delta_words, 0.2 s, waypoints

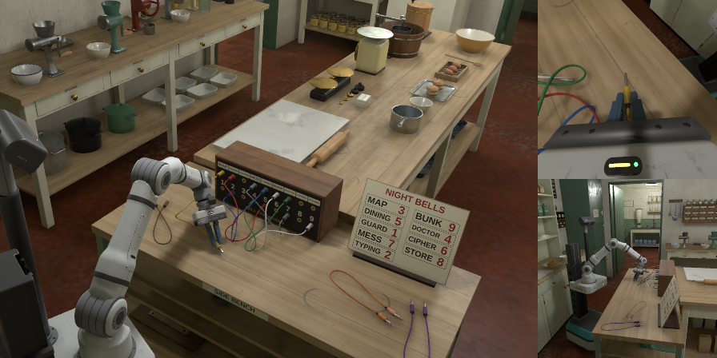R -114 1259 1538, 31 77 -56, -87 -1 -49, 13. Base. Camera 1297, 3 54 84, 100 -6 0

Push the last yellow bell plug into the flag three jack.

R right 3 up 29 away 11 ccw 10 close 12
